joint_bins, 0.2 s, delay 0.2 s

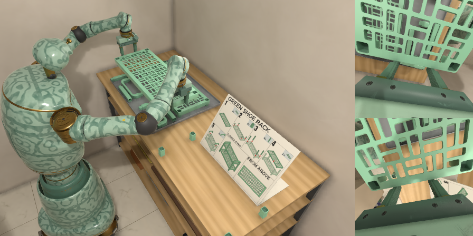R joints 116 43 -79 78 149 -142 2, 591 -297 1019, 0 -2 -100, 100 0 0, 70. L joints 119 39 -83 79 149 -137 4, 591 255 1022, 1 2 -100, -100 -1 -1, 70. Torso joints 199. Base. Camera 78 -1111 1825, 39 62 -68, 85 -53 -1

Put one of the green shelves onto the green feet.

128 128 128 128 128 128 128 163 128 128 128 128 128 128 128 163 128 128 127 128
